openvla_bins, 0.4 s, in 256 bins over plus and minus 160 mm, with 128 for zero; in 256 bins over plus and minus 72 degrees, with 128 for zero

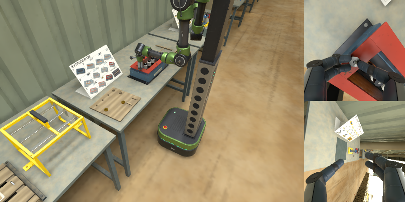R 442 -939 1888, 10 -38 92, 4 -92 -39, 50, tips 0 -34 145, 12 33 147, -12 33 146. L -108 -292 1604, -4 71 70, -13 -70 70, 12, tips 0 15 128, 12 -14 131, -12 -13 131. Base. Camera 1846, 1 -73 -68

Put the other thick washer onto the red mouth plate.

128 128 128 128 128 128 103 128 128 128 128 128 128 128 128 128 128 132 131 128 128 128 0 128 129 129 128 128 128 128 128 128 128 128 128
